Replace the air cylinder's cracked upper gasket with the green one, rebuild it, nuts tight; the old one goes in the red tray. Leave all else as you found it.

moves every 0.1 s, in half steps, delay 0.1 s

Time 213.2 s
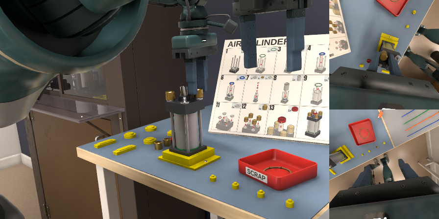C513 R538517381500600500548500412078e548462306 L517537445500600500433500425026e449466475

L500500500500500500494
hold
L500500500500500500494
hold
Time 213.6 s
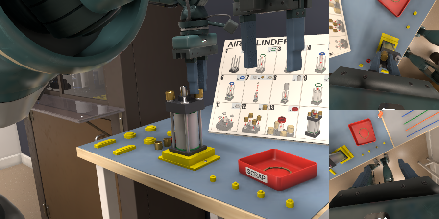C513 R538517381500600500548500412078e548462306 L517537445500600500434500425021e449466475

L499500497500500500494
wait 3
L498500499500548500500
L498500499499594502500
L498500499499614502500
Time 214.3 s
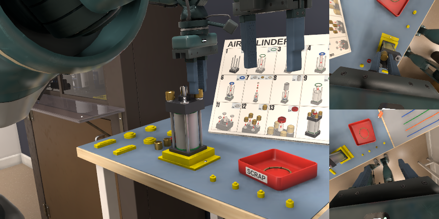C513 R538517381500600500548500412078e548462306 L517537445500600500426500432021e449467475

L498500499499616502500
L498500499499618502500
L498500499499618502500
L498500499499616502500
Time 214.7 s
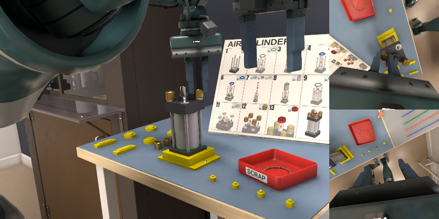C513 R538517381500600500548500412078e548462306 L517537445500600500400500508021e449470476

L498500499500616500500
L498500499500616500500
L498500499499616502500
L500500500499616502500
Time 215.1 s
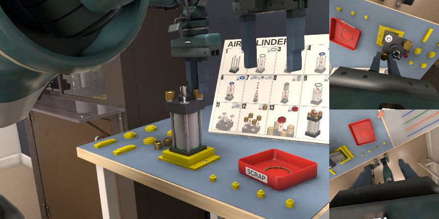C513 R538517381500600500548500412078e548462306 L517537445500600500439500579021e449473477

L500500500499616502500
L501500498500616500500
L501500498500616500500
L501502498500616500500
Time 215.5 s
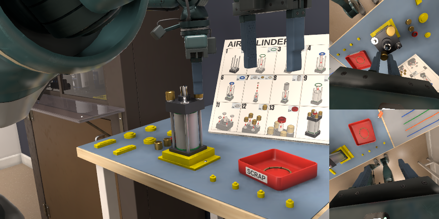C513 R538517381500600500548500412078e548462306 L517537445500600500517500599021e449475477

L499502497499616502500
L499502497499616502500e500502500
L501502498499616502500
L501502498497616501500
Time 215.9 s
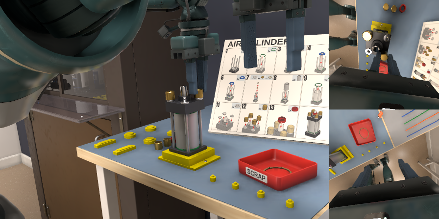C513 R538517381500600500548500412078e548462306 L517537445500600501584500554021e449476477

L499502497497616501500
L499502497499616502500
L499502497499616502500
L499502497499616502500
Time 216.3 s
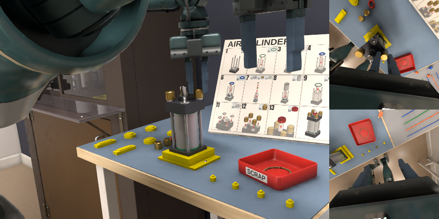C513 R538517381500600500548500412078e548462306 L517537445500600500597500475021e449478478

L499502497499616502500
L499502497499616502500
L499502497499616502500
L498502499499616502500
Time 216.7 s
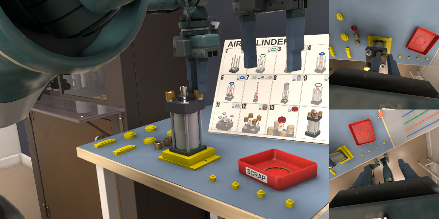C513 R538517381500600500548500412078e548462306 L517537445500600500547500412021e449479478

L498502499499610502510
L499502497499570502506
L500500500500528500500
hold
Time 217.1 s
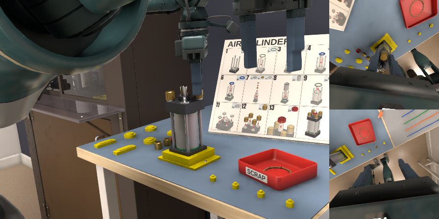C513 R538517381500600500548500412078e548462306 L517537445500600500478500402030e449480478

hold
L500500500
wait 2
L500486500
L500468500500496500500
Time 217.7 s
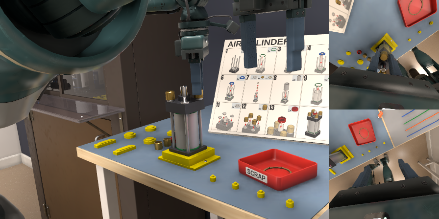C513 R538517381500600500548500412078e548462306 L517537445500600500476500403027e449480478

L494454504500478500500
L490452509500454500500e487468505
L483468514500426500500e480476511
L479488519500406500506e477484514
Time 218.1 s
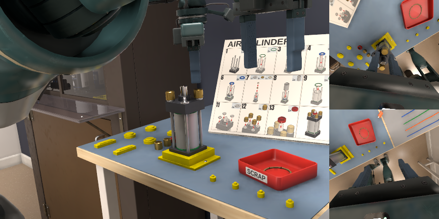C513 R538517381500600500548500412078e548463306 L516529446500600500492500400027e447476478

L476500520500394500500
L476500520500392500500
L476500520500392500500
L476500520500394500500
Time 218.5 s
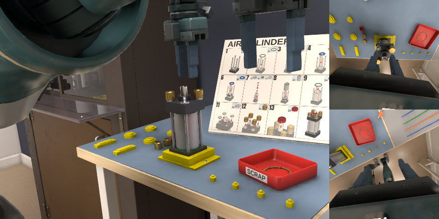C513 R538517381500600500548500412078e548463306 L511527450500600500559500420033e443473481

L475500522501392498500
L476500520501392498500e470486513
L476500520500392500500
L476500520500392500500
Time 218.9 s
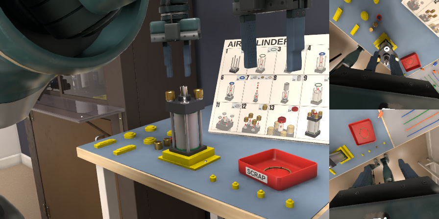C513 R538517381500600500548500412078e548463306 L506527454500600500599500484033e437472484

L476500520500392500500
L476500520500394500500
L477502523500394500500
L476504520500392500500e470486509
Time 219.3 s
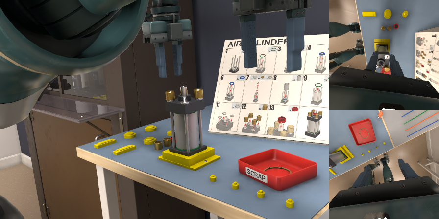C513 R538517381500600500548500412078e548463306 L501527459500600500582500557033e431470487

L476508520500392500500
L476512520501394498500
L476522520500394500500
L478530521500394500500
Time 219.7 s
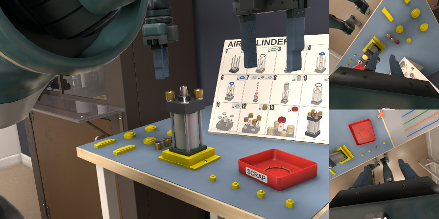C513 R538517381500600500548500412078e548463306 L496529463500600500520500598033e425469489

L478548521500396500500
L479566519500402500500e481518509
L483592514502426501500
L490608509502456501500
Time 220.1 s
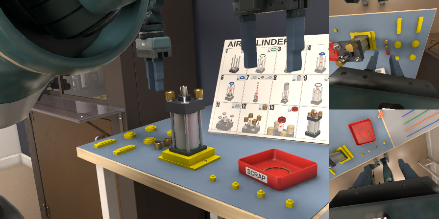C513 R538517381500600500548500412078e548463306 L492538467500600500449500586033e421472491

L497612503500480500500
L499600502
L500574500
L500548500
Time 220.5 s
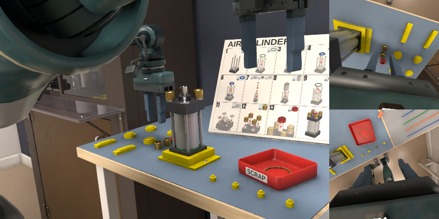C513 R538517381500600500548500412078e548463306 L490560468500600499432500573033e423481491

L500524500
hold
hold
hold
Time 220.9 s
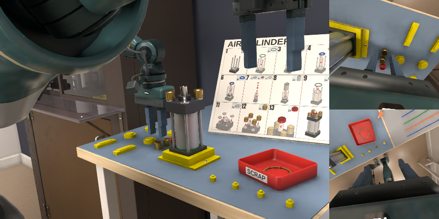C513 R538517381500600500548500412078e548463306 L490567468500600500432500574033e423485491

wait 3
L500508500
L499520502
L497530501
L499532502
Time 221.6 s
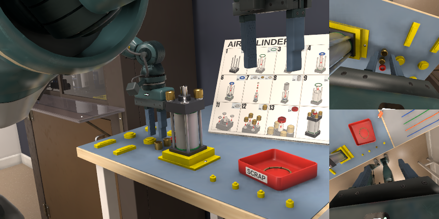C513 R538517381500600500548500412078e548463306 L490569468500600500432500574033e424486491

L500528500e508508497
L500522500
L500512500
hold
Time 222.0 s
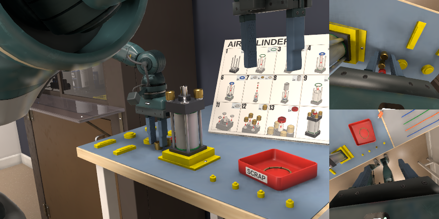C513 R538517381500600500548500412078e548462306 L490574468500600500432500574033e425488490

hold
L500500500502500501494
hold
L500500500500500500500
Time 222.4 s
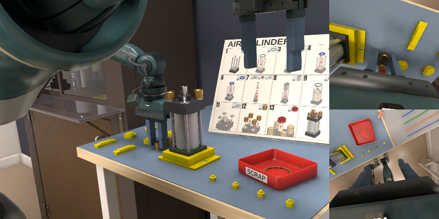C513 R538517381500600500548500412078e548462306 L490575468500600500432500574032e425488490

L500500500500500500494
hold
L500500500500500500494
hold
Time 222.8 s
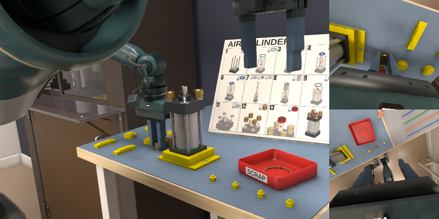C513 R538517381500600500548500412078e548462306 L490575468500600500432499574021e425488490

hold
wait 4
L500486500
L500468500
L500440500
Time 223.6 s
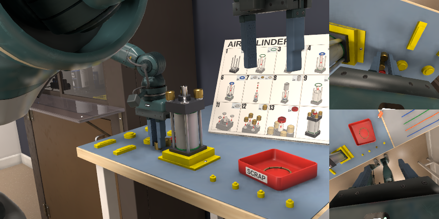C513 R538517381500600500548500412078e548462306 L490574468500600500432500574021e425488490

L500420500
L501400498
L501390498
L502386496500496500500
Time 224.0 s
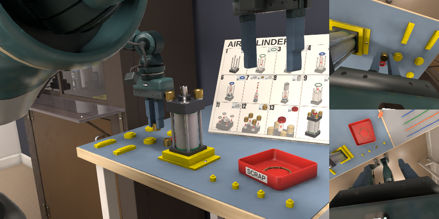C513 R538517381500600500548500412078e548462306 L490559468500600500432500574021e422481491

L507388490498486499500e492442494
L516394474498462499500
L526404457500438500500
L535430441499418502500
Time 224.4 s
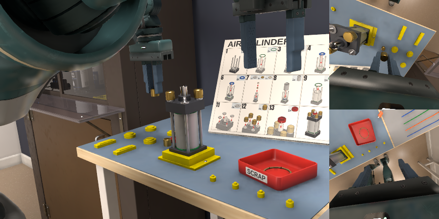C513 R538517381500600500548500412078e548462306 L491536466501600500424501564021e420469490

L540456434500406500500
L543478432500400500500
L541490431500398500500
L541498431498396499500e559472460
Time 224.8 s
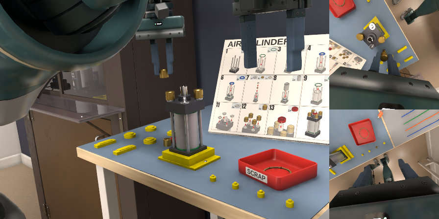C513 R538517381500600500548500412078e548462306 L499525453500600500400500506021e431462485

L540504434501402498500
L534520447501420498500
L523538462498444499500
L511544481498470499500
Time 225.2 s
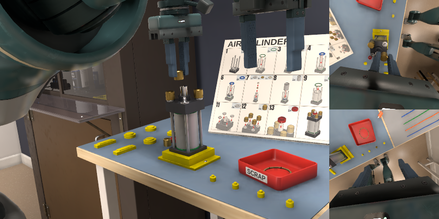C513 R538517381500600500548500412078e548462306 L507526440500600501418500443021e442457477

L503536493
L500520500
L499508502500500500500
hold
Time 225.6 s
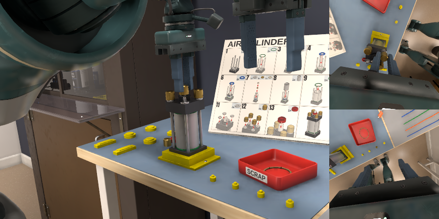C513 R538517381500600500548500412078e548462306 L508534437500600500426500432021e446460475

hold
L500498500
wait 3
L502504501
L502508501500504500500
L502512501500518500500
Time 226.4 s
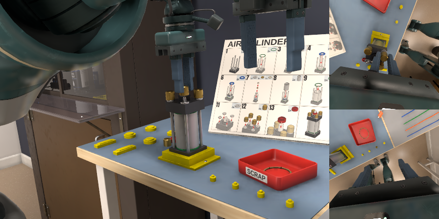C513 R538517381500600500548500412078e548462306 L508534438500600500426500432021e446460476

L500512500500534500500
L500512500500540500500
L500510500500536500500
L500506500500522500500
